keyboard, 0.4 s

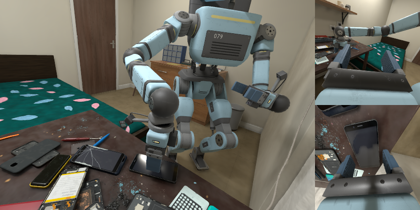R 30 307 331, 0 100 -2, 24 2 97, 73. L 347 127 534, -97 -26 -3, -3 0 100, 81. Camera 351, 4 39 92, 99 -10 0

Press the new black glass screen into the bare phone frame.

R> d10 r56 w61 k17 j3 z18 L> d1
